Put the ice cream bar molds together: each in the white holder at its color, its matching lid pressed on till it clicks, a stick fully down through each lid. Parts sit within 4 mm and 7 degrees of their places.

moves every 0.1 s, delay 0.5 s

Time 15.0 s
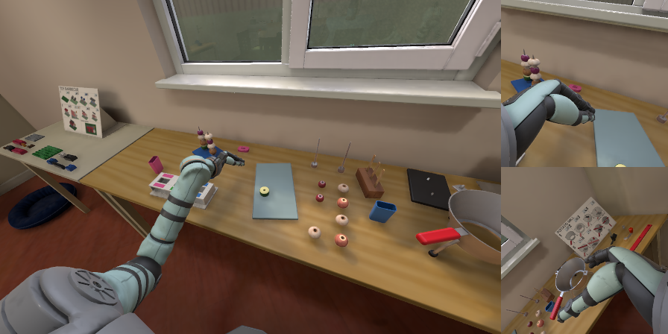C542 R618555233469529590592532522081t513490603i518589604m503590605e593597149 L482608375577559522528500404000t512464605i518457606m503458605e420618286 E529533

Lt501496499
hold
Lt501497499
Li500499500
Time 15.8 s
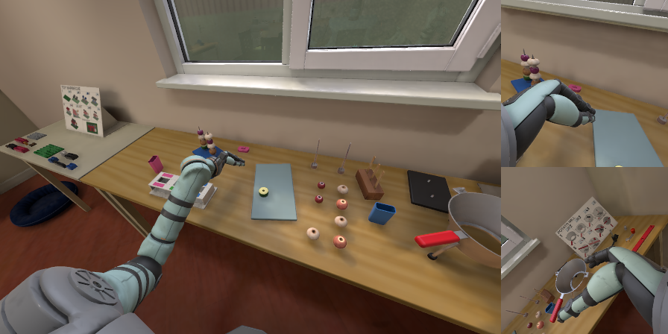C542 R619555233469529590592532522081t513490603i518589604m503590605e594597150 L483608375577559522527500404000t512466605i518459605m503458605e421618287 E529533

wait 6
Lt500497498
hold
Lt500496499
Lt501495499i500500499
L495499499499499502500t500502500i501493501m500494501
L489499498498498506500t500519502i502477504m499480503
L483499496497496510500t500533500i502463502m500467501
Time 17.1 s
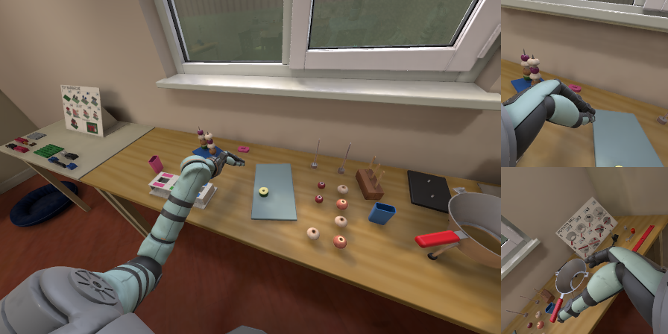C542 R619555233469529590592531522081t513490603i518589604m503590605e594597150 L483608375577559522527500404000t512466604i518459605m503459605e421618287 E529533

L478500495496495512500t501532499i500469500
L475500495495494514500t501520498i499482498
L473500496494494516500i499489497m501491498
L473499496493494516500i499491497
L473499496493494516500i500492497
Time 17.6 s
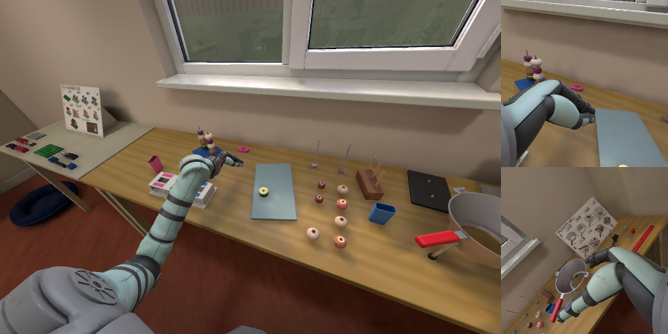C542 R619555233469529590592531522081t513490603i518589604m503590605e594597150 L480608375573564523530500404015t511475606i519447608m503447607e419617287 E529533

L473499496493493516500t501500500i500495498m500499500
L473499495492493515500i500496498
L473499495492494515500t500499500i500497498
L473499496491494515500i500496498
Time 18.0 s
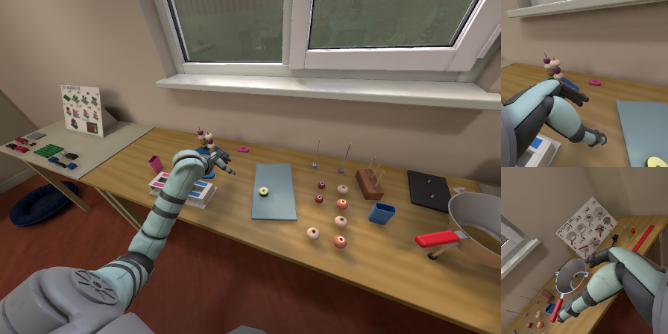C542 R619555233469529590592531522081t513490603i518589604m503590605e594597150 L468609373555580523538500407063t512500604i518425608m504423606e415613290 E529533

L473499497491493515500i500496498
L473499497491493515500i500496498
L473498496490494515500i500497498
L473498496490494515500i500497498
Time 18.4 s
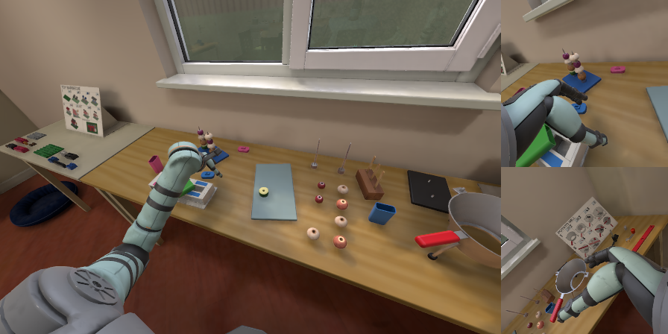C542 R619555233469529590592531522081t513490603i518589604m503590605e594597150 L456610371533593517547500412066t513500604i518422607m504421605e413610294 E529533

L474498497491494513500i500497498
L477498497491494512500i500496498
L482498498493495510500i500496498e523508504
L487498498495497507500i500496498e533513502
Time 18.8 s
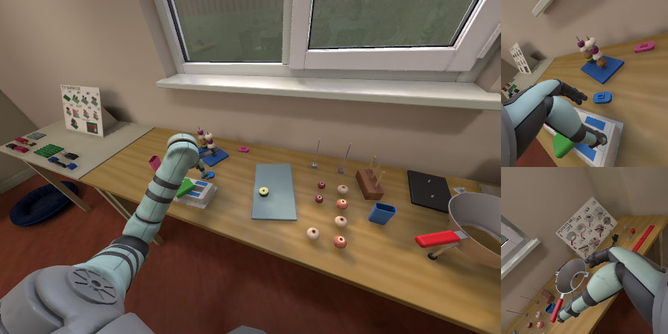C542 R619555233469529590592531522081t513490603i518589604m503590605e594597150 L445610370513599508555500416065t513500604i518422607m504421605e414608297 E529533

L492499498497498504500i500496498e526510500
L498500498i500497498
Li501497498
Li501497498
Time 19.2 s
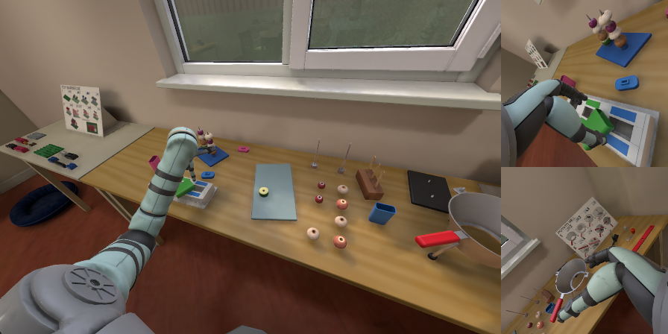C542 R619555233469529590592531522081t513490603i518589604m503590605e594597150 L432610368491599493563500422065t513500604i517422607m504421605e421609300 E529533

L499500499i500496498
L499506499i500496498
L500512500499500500500i500496498
L500517500i500496498
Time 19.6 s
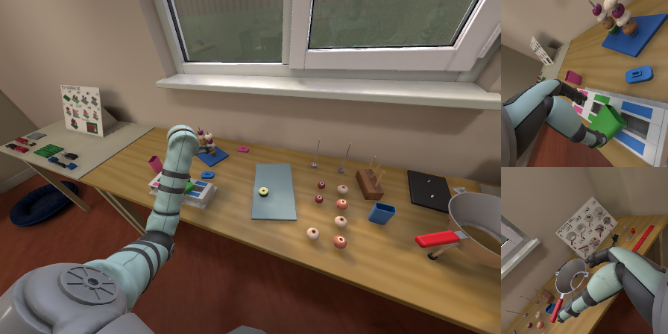C542 R619555233469529590592531522081t513490603i518589604m503590605e594597150 L429610368487599489565500424065t513500604i517422607m504421605e428611300 E529533

L499520499i500496498
L499519499i500496498e481498493
L499517499i500497498
L499514499500501500500i501497498
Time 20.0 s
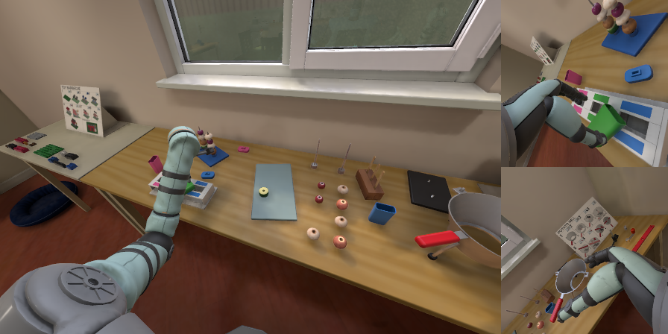C542 R619555233469529590592531522081t513490603i518589604m503590605e594597150 L429612368487598489565500424065t513500604i517422607m504421605e425611299 E529533

L500510499i501497498
L500505499i500496498
Li500496498
Li500496498
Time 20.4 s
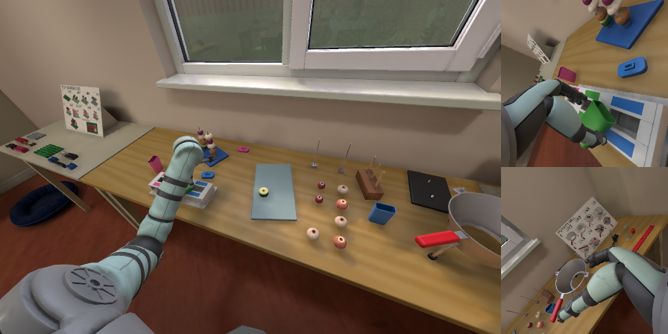C542 R619555233469529590592531522081t513490603i518589604m503590605e594597150 L429620368486598488565500424065t513500604i517422607m504421605e418611296 E529533

Li500496498
Lt500497500i500495498m500502500
Lt500494500i500495498m500505500
Lt500494500
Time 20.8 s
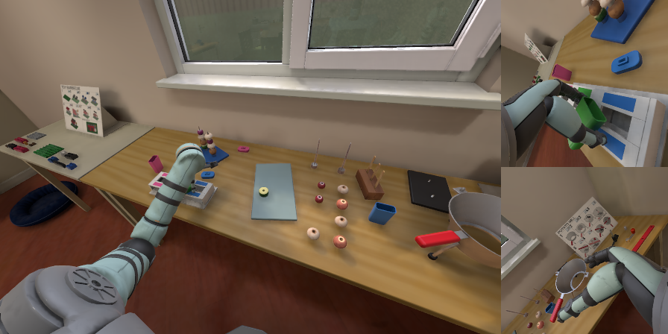C542 R619555233469529590592531522081t513490603i518589604m503590605e594597150 L429625368486598488564500423065t513500604i518423607m504421605e417611295 E529533

Lt500494500i500496498m500505500
L499499500t500495500i500496498m500505500
Lt500495500m500505500
Lt500495500i501492498m500505500
Lt500499500m499500500
Lt500494500i500498500m500502500
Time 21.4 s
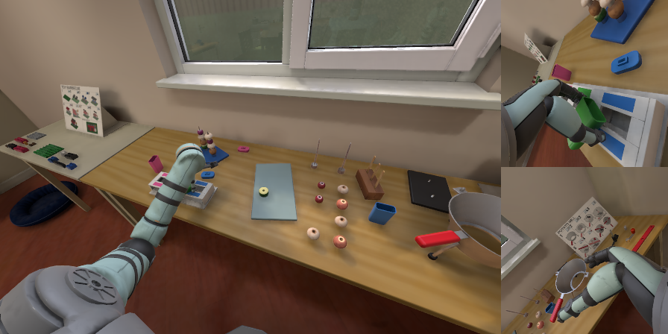C542 R619555233469529590592531522081t513490603i518589604m503590605e594597150 L429625368486598488564500423059t513494604i517421607m504426605e417611295 E529533

Lt500489499i500505501m500504499
Lt500486499i500508502m500505499
Lt500489499i500505501m500506499
Lt500489499i500504501m500509499
